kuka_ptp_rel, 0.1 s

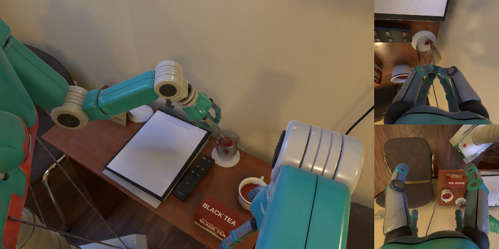R joints 81 47 -68 85 91 -92 -36, 518 -197 1066, 0 0 -100, 0 100 0, 126, tips 0 -73 123, 72 0 123, 0 72 123, -72 0 123. L joints 22 0 -7 97 -2 -84 -69, 546 195 895, 56 -3 -83, -9 99 -11, 0, tips 0 2 121, 5 0 122, 0 -7 122, -7 0 122. Torso joints 529. Camera 368 -325 1517, 12 64 -76, 98 -21 -2

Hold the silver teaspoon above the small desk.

L: PTP_REL {A1 0.12, A2 0.09, A3 0.09, A4 0.44, A5 0.12, A6 -0.54, A7 -0.06}
